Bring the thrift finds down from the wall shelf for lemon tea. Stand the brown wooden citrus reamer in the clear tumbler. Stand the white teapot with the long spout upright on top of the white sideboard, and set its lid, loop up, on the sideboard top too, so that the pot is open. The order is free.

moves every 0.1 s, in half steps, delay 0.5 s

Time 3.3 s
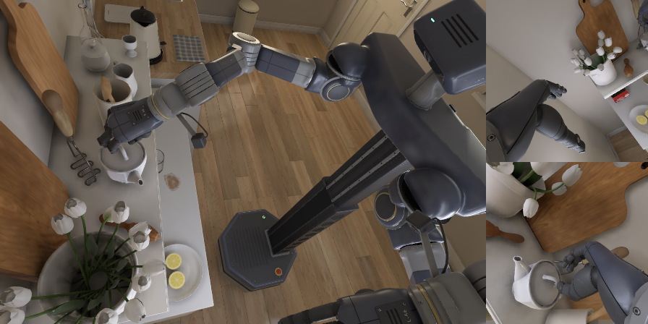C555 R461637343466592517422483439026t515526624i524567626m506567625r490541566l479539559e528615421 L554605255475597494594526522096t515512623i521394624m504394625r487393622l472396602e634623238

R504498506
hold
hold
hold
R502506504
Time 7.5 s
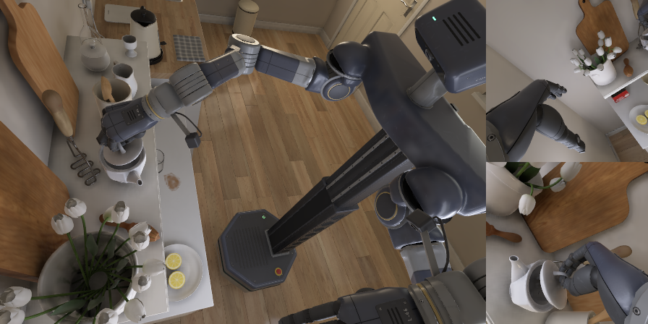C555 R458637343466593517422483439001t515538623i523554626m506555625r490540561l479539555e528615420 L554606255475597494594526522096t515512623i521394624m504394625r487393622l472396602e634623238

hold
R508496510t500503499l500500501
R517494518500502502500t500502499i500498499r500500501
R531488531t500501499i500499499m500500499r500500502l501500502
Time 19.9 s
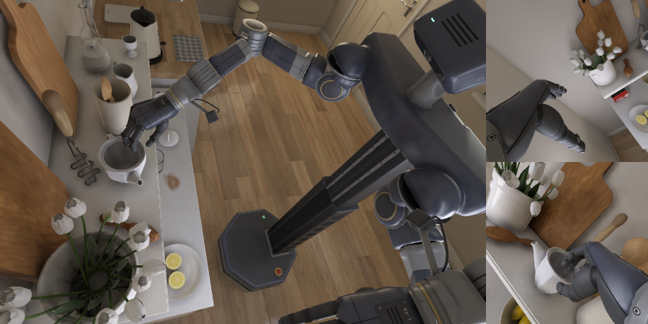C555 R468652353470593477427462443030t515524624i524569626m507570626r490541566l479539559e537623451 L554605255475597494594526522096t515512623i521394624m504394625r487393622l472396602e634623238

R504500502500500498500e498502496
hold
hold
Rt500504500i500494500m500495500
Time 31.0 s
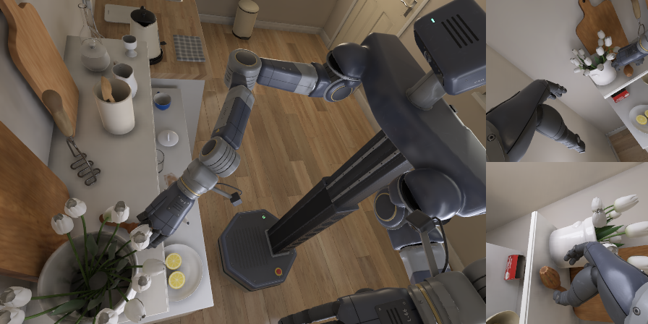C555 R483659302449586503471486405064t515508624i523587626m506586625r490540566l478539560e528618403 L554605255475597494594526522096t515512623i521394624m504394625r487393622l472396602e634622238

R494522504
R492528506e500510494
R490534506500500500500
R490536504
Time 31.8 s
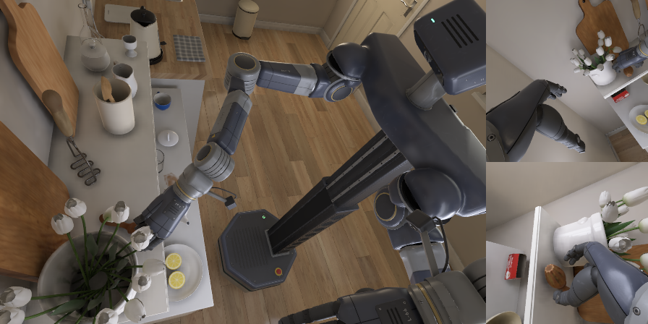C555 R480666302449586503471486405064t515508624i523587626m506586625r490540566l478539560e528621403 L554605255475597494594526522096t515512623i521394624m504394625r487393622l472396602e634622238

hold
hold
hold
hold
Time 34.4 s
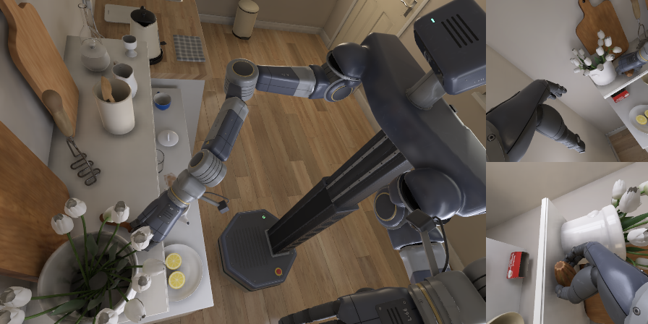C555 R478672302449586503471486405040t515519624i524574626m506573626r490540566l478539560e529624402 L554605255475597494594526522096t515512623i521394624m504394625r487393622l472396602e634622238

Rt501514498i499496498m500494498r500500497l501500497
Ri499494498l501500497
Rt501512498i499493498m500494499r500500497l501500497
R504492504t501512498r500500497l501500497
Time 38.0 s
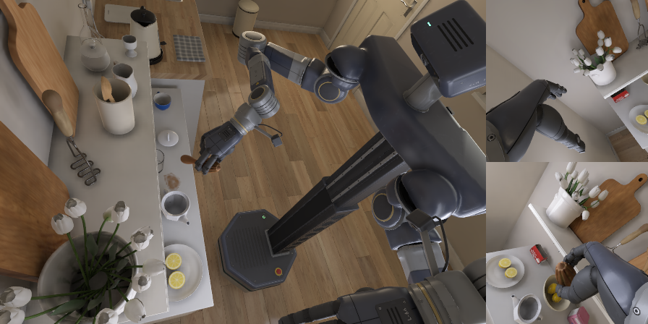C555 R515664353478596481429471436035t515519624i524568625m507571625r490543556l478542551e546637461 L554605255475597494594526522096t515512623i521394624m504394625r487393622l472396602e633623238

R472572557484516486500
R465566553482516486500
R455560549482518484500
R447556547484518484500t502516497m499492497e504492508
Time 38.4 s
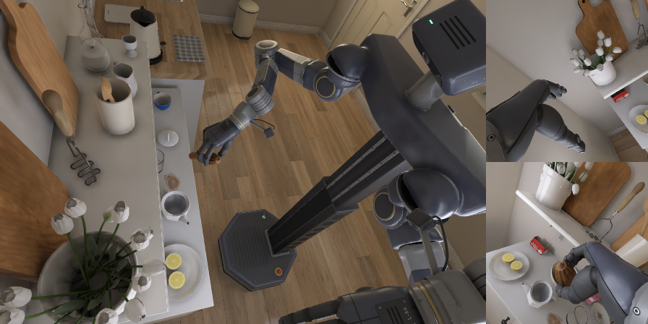C555 R516680367486595471417472451035t515519624i524568625m507571625r490543556l478542551e567651473 L554605255475597494594526522096t515512623i521394624m504394625r487393622l472396602e633623238

R437550544484518486500e482482503
R429544542482518486500e466476499
R423538538482518486500e448464495
R421532534484518486500e430448488
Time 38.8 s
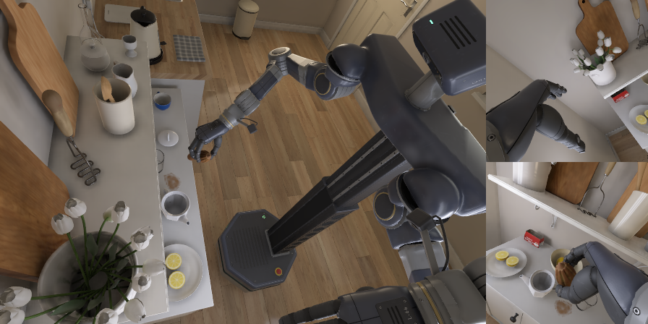C555 R509695379492591460409477466035t515519624i524568625m507571625r490543556l478542551e579654476 L554605255475597494594526522096t515512623i521394624m504394625r487393622l472396602e633623238

R433522528488514490500e426434484
R447514521490512494500e443450480
R453510519492510494500e475500481
R456512517492510494500
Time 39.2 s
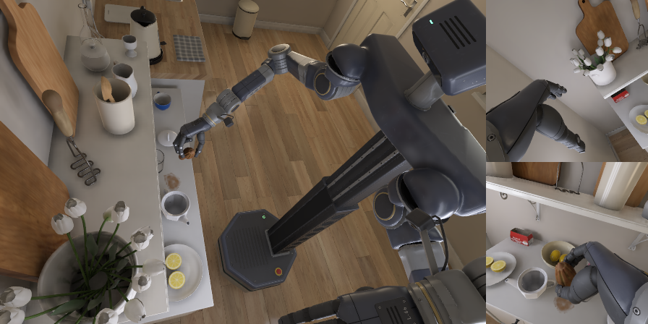C555 R494706388497586449403485481035t516519624i524568625m506571625r490543556l478542551e571648476 L554605255475597494594526522096t515512623i521394624m504394625r487393622l472396602e633623238

R451514519490510492500
R443516522488512492500
R451516519490510492500
R468512511494506494500
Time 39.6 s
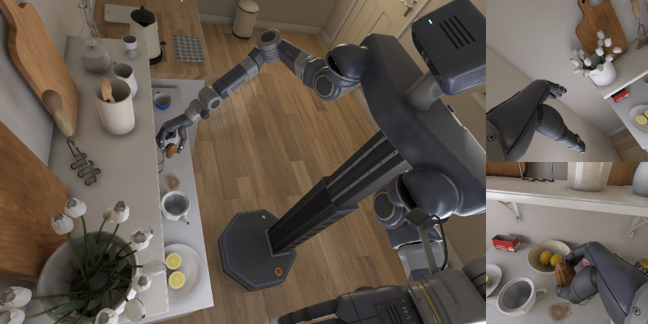C555 R480711393498581442401491492035t516519624i524568625m506571625r490543556l478542551e559640472 L553605255475597494594526522096t515512623i521394624m504394625r487393622l472396602e633623238

R484504506
hold
R504496500500502502500
Rt500517497i499492499
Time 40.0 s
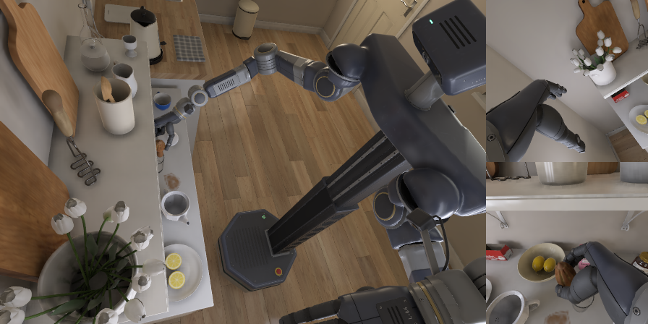C555 R468714397498576436400497500035t516519624i524568625m506571625r490543556l478542551e560653466 L554605255475597494594526522096t515512623i521394624m504394625r487393622l472396602e633623238

R502498502
hold
Rt500512498i499494499m500495499
R502504500
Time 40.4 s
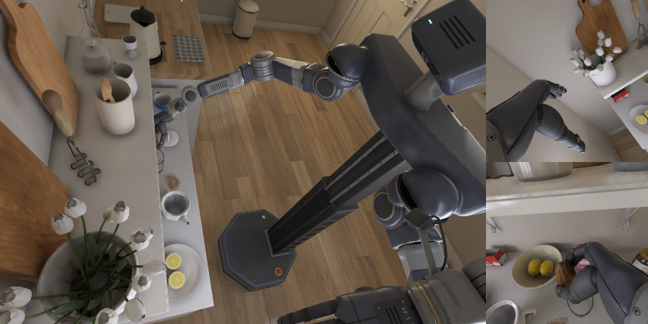C555 R464716397498575434400500502035t516519624i524568625m506571625r490543556l478542551e559654464 L554605255475597494594526522096t515512623i521394624m504394625r487393622l472396602e633623238

R502512500
R502522502i499494498
R500532502502498500500
R498542502
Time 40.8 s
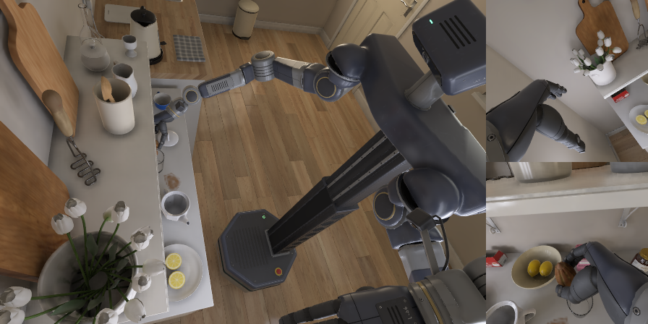C555 R464715398497575434400499503035t515519624i524568626m506571625r490543556l478542551e559655464 L554605255475597494594526522096t515512623i521394624m504394625r487393622l472396602e633623238

R498552502t502513498m500493498
R498554504502500502500t502515497i499493498e497532466
R500550502t502516497i499492498m500492497
R500544504502500500500
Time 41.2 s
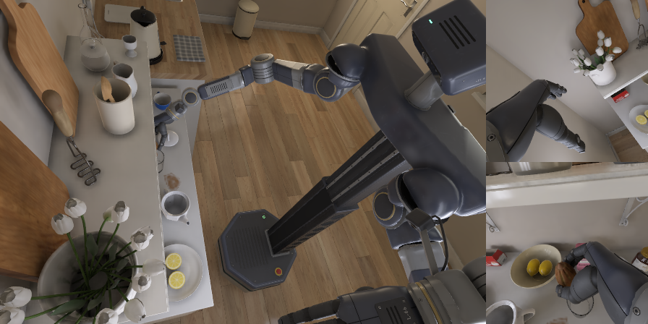C555 R464719398498575434400499503035t515519624i524568626m506571625r490543556l478542551e560659461 L554605255475597494594526522096t515512623i521394624m504394625r487393622l472396602e633623238

R502538502502500500500
R502526502t501515497m500494498
R502518502t501512498i499494499m500495499
R502510502
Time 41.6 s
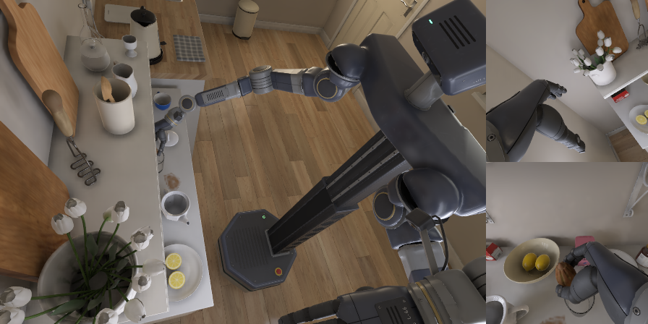C555 R463731398498576435400498501035t515519624i524568625m506571625r490543556l478542551e560666454 L554605255475597494594526522096t515512623i521394624m504394625r487393622l472396602e633623238

R502504500
hold
hold
hold
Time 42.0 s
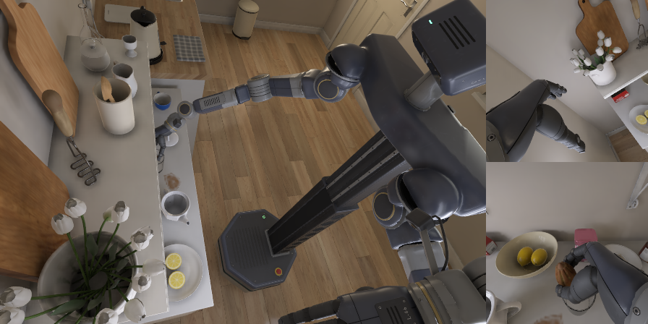C555 R463739399498577436400498501035t515519624i524568625m506571625r490543556l478542551e559670449 L554605255475597494594526522096t515512623i521394624m504394625r487393622l472396602e633623238

hold
hold
R502500500
hold
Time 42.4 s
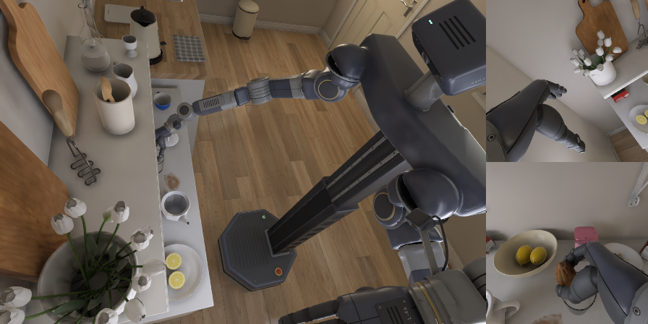C555 R463740398498577436400498501035t515519624i524568626m506571625r490543556l478542551e559670448 L554605255475597494594526522096t515512623i521394624m504394625r487393622l472396602e633623238

hold
R502498500
hold
Rt500507499i500496499m500496499
Rt500501500i500499500m500499500
R502496502t500499500i500501500m500501500
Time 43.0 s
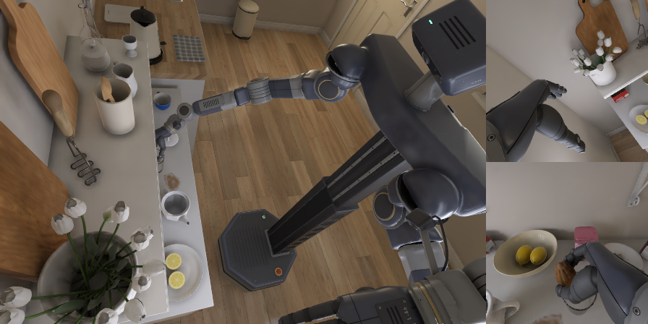C555 R463740398498577436400498501035t515519624i524568626m506571625r490543556l478542551e559670448 L554605255475597494594526522096t515512623i521394624m504394625r487393622l472396602e633623238

Rt500498500i500503500m500503500
R502496502t500497500i500504500m500504500
R504496502t500494500i500508500m500506500r500499501l500499501
R504496504t500487500i500517500m500513500r500497503
R502496504t500481500i500522499m500520500r500498506l500499504
R502496502t500481500i500525499m500525500l500499503
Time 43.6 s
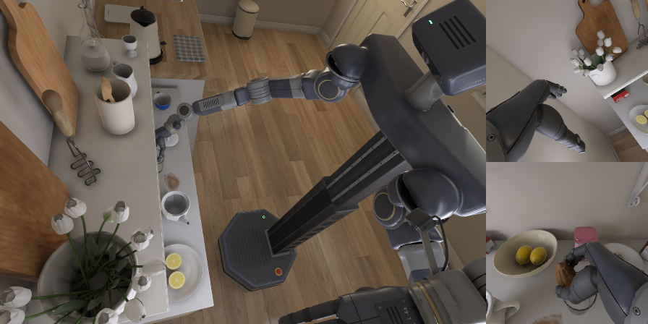C555 R463740398498577436400498501039t515517624i524570626m506573625r490543556l478542551e559670448 L554605255475597494594526522096t515512623i521394624m504394625r487393622l472396602e633623238

R502496502t500484498i499518498m500519500r500500503l501499506
R502494504t500491498r500500502l501499504
R502488508r500500502l501499504
R504478512r500500502l500500502
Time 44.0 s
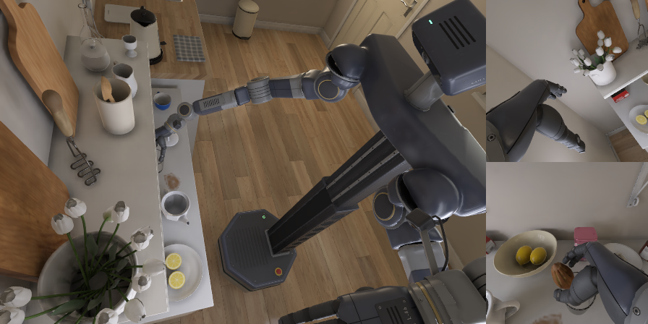C555 R463739399498577436400498501068t515504625i524587626m506587626r490540559l478541552e559670449 L554605255475597494594526522096t515512623i521394624m504394625r487393622l472396602e633623238

R506468516r500500502
R513462522r500500502l500500501
R527456525e521474551
R543456525
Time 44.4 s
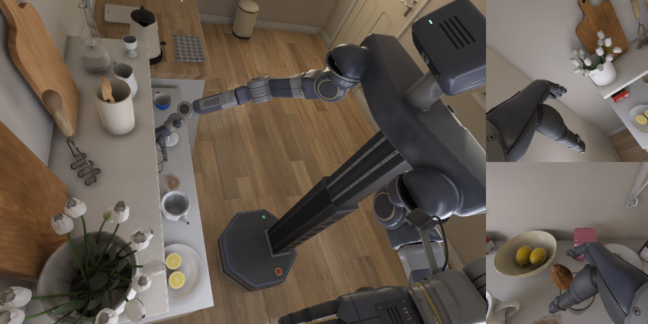C555 R463738399498577436400498501096t515488623i523601626m506606626r490540563l479539558e560669450 L554605255475597494594526522096t515512623i521394624m504394625r487393622l472396602e633623238

R563464522
R580470518500498500500
R592476517e566474558
R600480513
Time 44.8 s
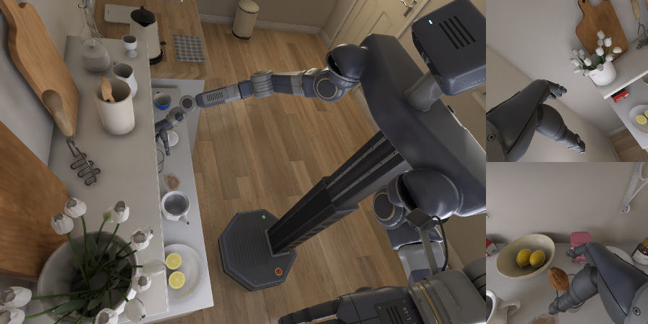C555 R466730404498577436400498502096t515488623i523601626m506606626r490540566l479539560e563665458 L554605255475597494594526522096t515512623i521394624m504394625r487393622l472396602e633623238

R602480513
R596480513e573470538
R586484510
R568488508
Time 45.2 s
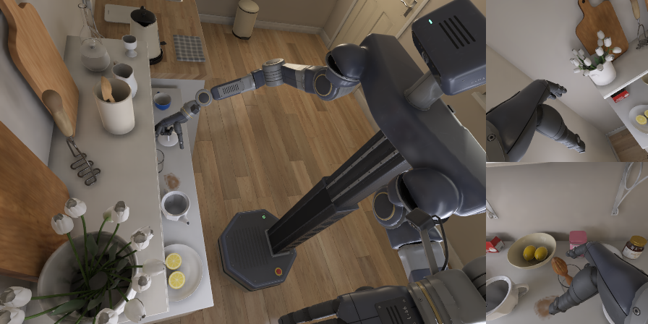C555 R482724408497577437400498501096t515488623i523601626m506606626r490540566l479539560e577660472 L554605255475597494594526522096t515512623i521394624m504394625r487393622l472396602e633623238

R546490505
R528494503
R514498502
hold
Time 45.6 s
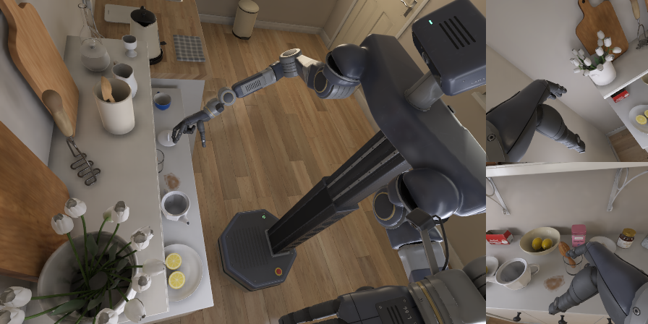C555 R503720411497577436400498501096t515488623i523601626m506606626r490540566l479539560e593654481 L554605255475597494594526522096t515512623i521394624m504394625r487393622l472396602e633623238

hold
hold
hold
hold
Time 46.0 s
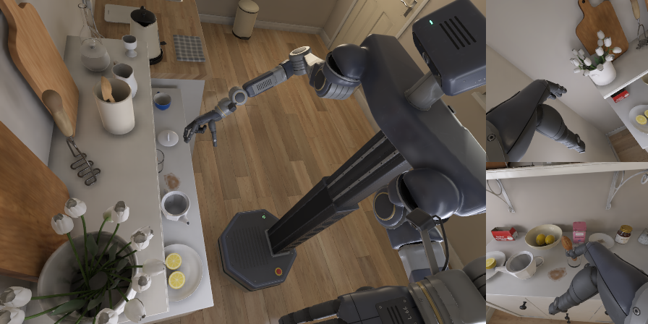C555 R510719412498577436400498501096t515488623i523601626m506606626r490540566l479539560e599652482 L554605255475597494594526522096t515512623i521394624m504394625r487393622l472396602e633623238

hold
hold
hold
hold
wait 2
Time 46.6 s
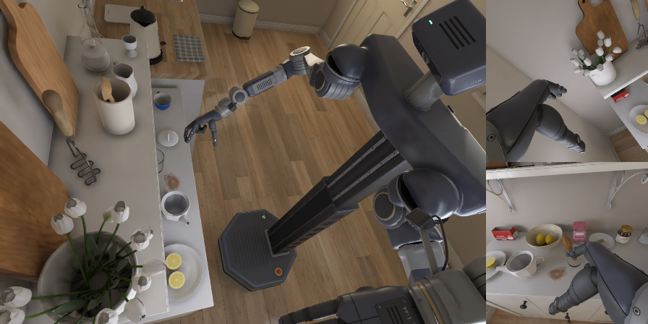C555 R510719412498577436400498501096t515488623i523602626m506606626r490540566l479539560e599652482 L554605255475597494594526522096t515512623i521394624m504394625r487393622l472396602e633623238

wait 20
Ri501504499
hold
hold
hold
hold
hold
hold
hold
hold
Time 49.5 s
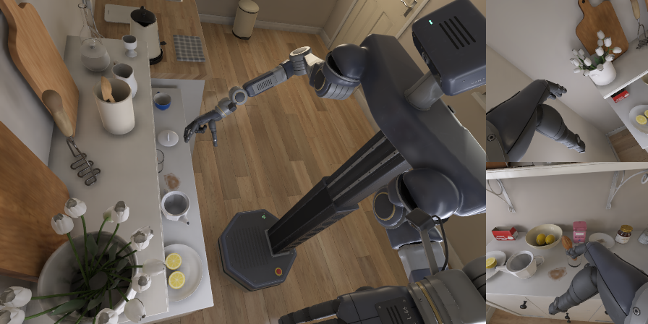C555 R510719412498577436400498501096t515488623i524605625m506606626r490540566l479539560e599652482 L554605255475597494594526522096t515512623i521394624m504394625r487393622l472396602e633623238

hold
hold
hold
hold
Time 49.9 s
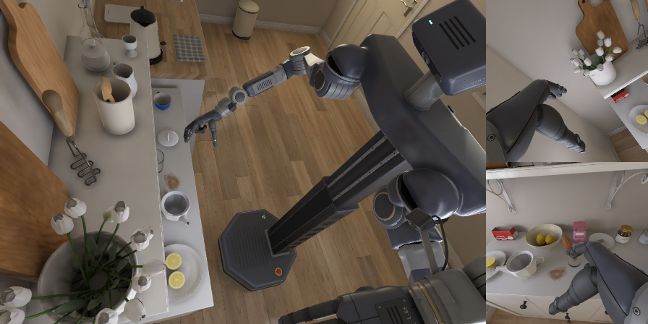C555 R510719412498577436400498501096t515488623i524605625m506606626r490540566l479539560e599652482 L554605255475597494594526522096t515512623i521394624m504394625r487393622l472396602e633623238

hold
hold
hold
hold
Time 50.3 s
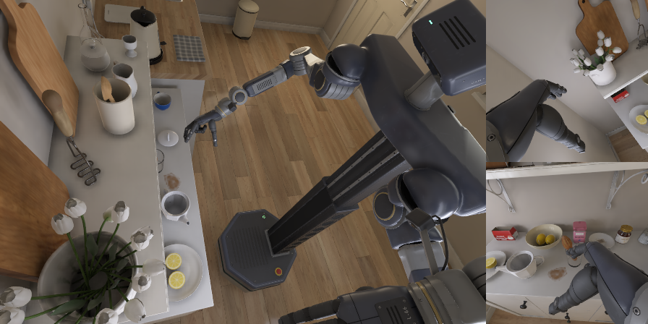C555 R510719412498577436400498501096t515488623i524605625m506606626r490540566l479539560e599652482 L554605255475597494594526522096t515512623i521394624m504394625r487393622l472396602e633623238

done
